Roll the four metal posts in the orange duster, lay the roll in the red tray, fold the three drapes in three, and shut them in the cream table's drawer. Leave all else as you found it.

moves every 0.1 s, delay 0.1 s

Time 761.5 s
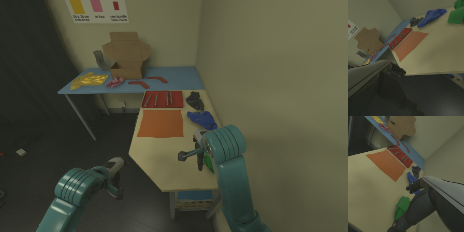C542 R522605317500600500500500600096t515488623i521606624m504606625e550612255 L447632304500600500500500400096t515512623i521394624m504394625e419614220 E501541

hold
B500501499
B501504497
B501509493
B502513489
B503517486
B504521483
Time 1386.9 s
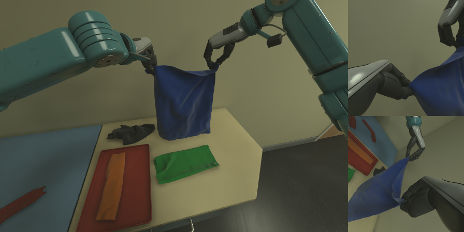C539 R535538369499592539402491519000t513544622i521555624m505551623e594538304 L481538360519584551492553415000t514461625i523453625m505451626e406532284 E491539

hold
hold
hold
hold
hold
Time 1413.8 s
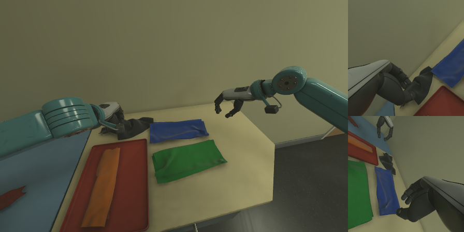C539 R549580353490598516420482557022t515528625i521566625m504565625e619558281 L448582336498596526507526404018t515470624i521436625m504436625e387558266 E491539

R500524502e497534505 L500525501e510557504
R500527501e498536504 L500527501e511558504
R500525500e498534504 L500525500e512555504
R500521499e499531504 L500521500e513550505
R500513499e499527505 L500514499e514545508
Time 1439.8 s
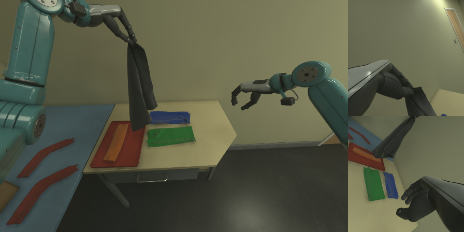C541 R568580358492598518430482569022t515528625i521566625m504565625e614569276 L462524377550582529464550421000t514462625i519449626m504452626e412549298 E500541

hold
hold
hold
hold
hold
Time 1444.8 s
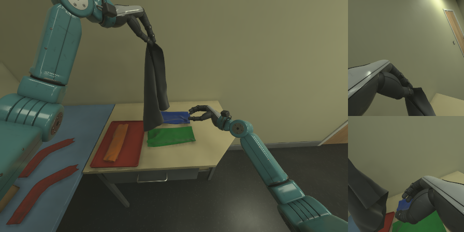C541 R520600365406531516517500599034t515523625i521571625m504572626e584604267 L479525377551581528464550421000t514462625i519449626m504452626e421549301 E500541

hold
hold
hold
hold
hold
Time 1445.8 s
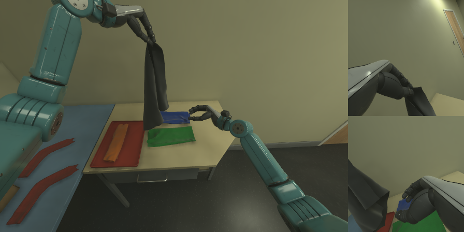C541 R520600365406531516517500599034t515523625i521571625m504572626e584604267 L479525377551581528464550421000t514462625i519449626m504452626e421549301 E500541

hold
hold
hold
hold
hold
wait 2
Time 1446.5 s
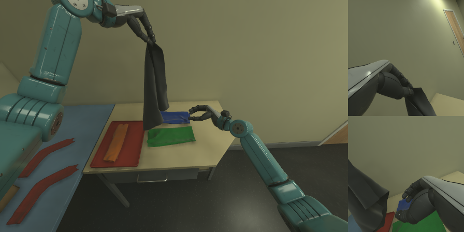C541 R520600365406531516517500599034t515523625i521571625m504572626e584604267 L479525377551581528464550421000t514462625i519449626m504452626e421549301 E500541

hold
hold
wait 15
L500500499501501500500
R500500499500499500500 L500500498501502500500
R499499498500497501500 L500500496500504501500
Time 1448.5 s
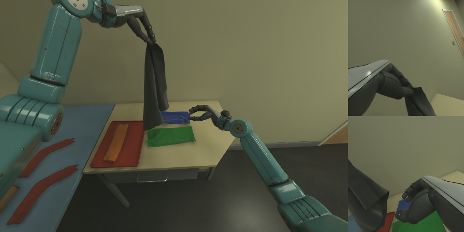C541 R520600365406531515516500599034t515523625i521571625m504572626e584604267 L479525377551581528463551422000t514462625i519449626m504452626e421549301 E500541

R499499497500496501500 L501500495500506501500
R499499497500495500500 L501500493501509501500
R499499496500494500500 L501500492501510502500
R499499496500494500500 L501500491501511502500
R499498495501494501500 L502500490501511502500
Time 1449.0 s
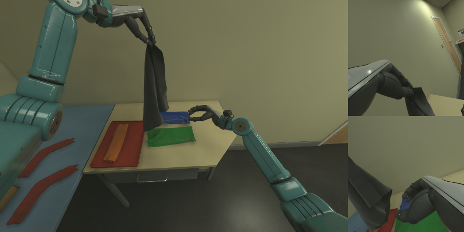C541 R520599363405530507507500600034t515523625i521571625m504572626e586602268 L480525373553582521450550430000t514462625i519449626m504452626e421548301 E500541

R499498495500493501500 L502500490501512501500
R499498495500493500500 L502499491501512501500
R498498496500493500500 L502500491501512502500
R498498496500493501500 L502500490501511502500
R499498495500493501500 L502500490501511501500
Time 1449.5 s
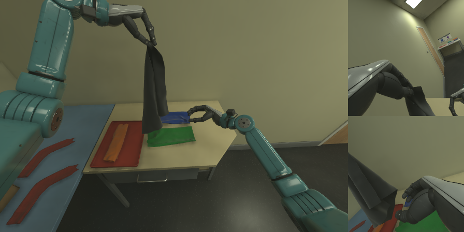C541 R519598360405529495494500600034t515523625i521571625m504572626e587600270 L481525367554584511435550443000t514462625i519449626m504452626e422546301 E500541

R499498495500494501500 L502500491502512501500
R499499496500494501500 L502500491502512501500
R498499496500493501500 L502500490501511501500
R498498495500493500500 L502500490501511501500
R499497495500494500500 L502500491502512501500
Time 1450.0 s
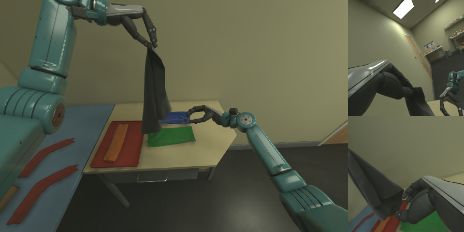C541 R518597357405528483482500598034t515523625i521571625m504572626e586599273 L482525362554584502423550460000t514462625i519449626m504451626e424544302 E500541

R499498495500494500500 L502499491502512501500
R499498496500493501500 L502500490502511501500
R498498496500493501500 L502500490502511501500
R498498496500493501500 L502500491502512501500
R498499495500493500500 L502500490501512501500
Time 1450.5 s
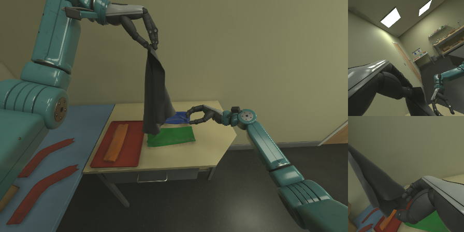C541 R517596354408527472470499595034t515523625i521571625m504572626e585597275 L483525357552585494416550479000t514462625i519449626m504451626e428540303 E500541

R499498495500494500500 L502500490501511501500e503489500
R498498495500494501500 L502500491502511500500e501488500
R498499496499494501500 L501500491502511500500e502489499
R498498497499494500500 L501500492501509500500e502490500
R499499497500496500500 L502500494501507500500
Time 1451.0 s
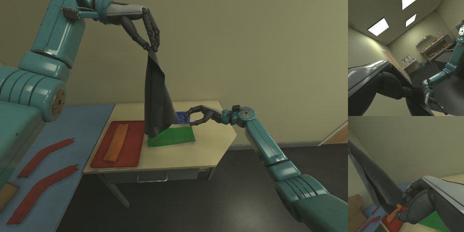C541 R517595351412526461460500592034t515523625i521571625m504572626e584595278 L484525351550586487413550497000t514461625i519449626m504451626e429534303 E500541

R499499498500497500500 L501500496501505500500
R500500499500498500500 L501500497501503500500
hold
hold
hold
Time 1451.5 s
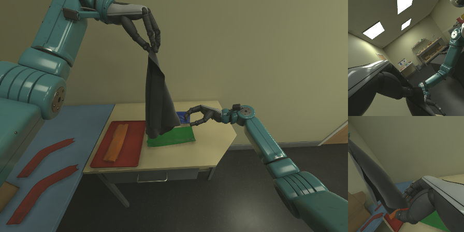C541 R517595351413526459457500590034t515523625i521571625m504572626e583594279 L484525350549586485414550502000t514461625i519449626m504451626e430533303 E500541

hold
hold
hold
hold
hold
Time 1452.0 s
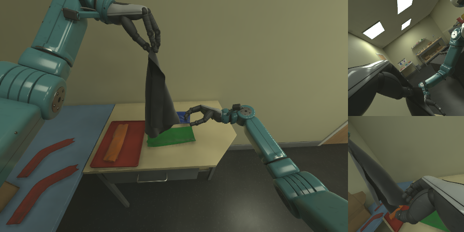C541 R516595351413526459457500590034t515523625i521571625m504572626e583594279 L484525350549586485414550502000t514461625i519449626m504451626e430533303 E500541

hold
hold
hold
hold
hold
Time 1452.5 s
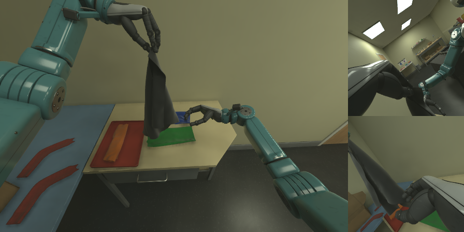C541 R516595351413526459457500590034t515523625i521571625m504572626e583594279 L484525350549586485414550502000t514461625i519449626m504451626e430533303 E500541

hold
hold
hold
hold
hold
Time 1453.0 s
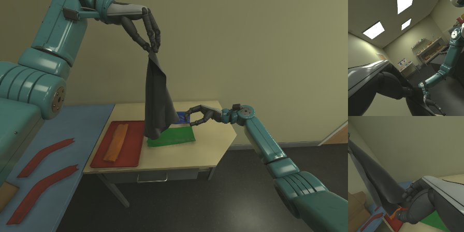C541 R517595351413526459457500590034t515523625i521571625m504572626e583594279 L484525350549586485414550502000t514461625i519449626m504451626e430533303 E500541

hold
hold
hold
hold
hold
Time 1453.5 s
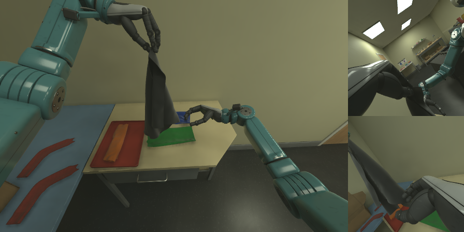C541 R517595351413526459457500590034t515523625i521571625m504572626e583594279 L484525350549586485414550502000t514461625i519449626m504451626e430533303 E500541

hold
hold
hold
hold
hold
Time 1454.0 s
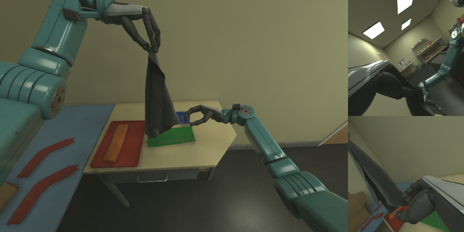C541 R516595351413526459457500590034t515523625i521571625m504572626e583594279 L484525350549586485414550502000t514461625i519449626m504451626e430533303 E500541

hold
hold
hold
hold
hold
hold
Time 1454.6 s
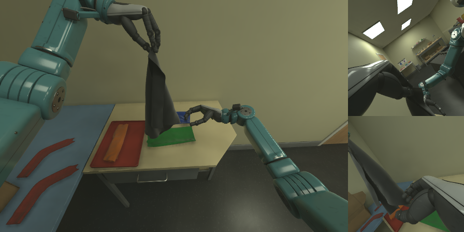C541 R516595351413526459457500590034t515523625i521571625m504572626e583594279 L484525350549586485414550502000t514461625i519449626m504451626e430533303 E500541

hold
hold
hold
hold
hold
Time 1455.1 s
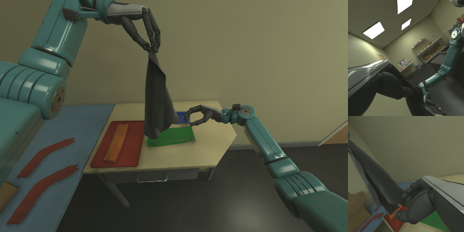C541 R516595351413526459457500590034t515523625i521571625m504572626e583594279 L484525350549586485414550502000t514461625i519449626m504451626e430533303 E500541

hold
hold
hold
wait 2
R499499497500502500500t500503500m500498500
R498499494500505500500m500499500
